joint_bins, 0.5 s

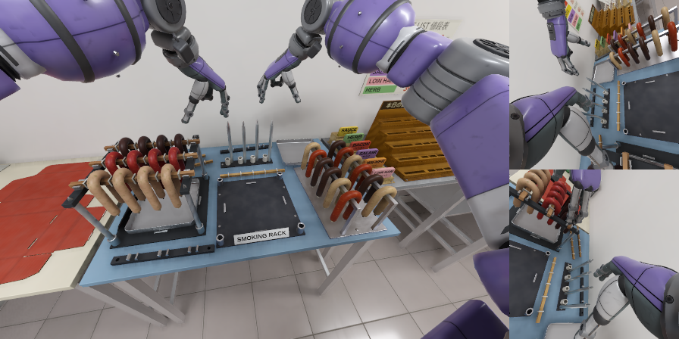R joints 132 44 -87 58 98 -72 -39, 666 -313 1131, 15 -26 -95, 68 73 -9, 96, tips 15 -12 123, 23 106 124, 6 106 125, -10 40 66. L joints 134 5 -88 58 96 -71 -15, 617 -73 1132, 17 24 -96, -43 89 15, 96, tips 15 12 123, 23 -106 124, 6 -106 125, -10 -40 66. Torso joints 419. Base. Camera 170 -29 1310, 71 -28 -64, -37 -93 0

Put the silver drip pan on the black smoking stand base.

128 128 128 129 128 128 129 255 128 128 128 128 128 128 128 128 128 128 128 128 128 129 128 129 128 128 128 255 128 128 128 128 128 128 128 128 128 128 128 128 128 136 97 129
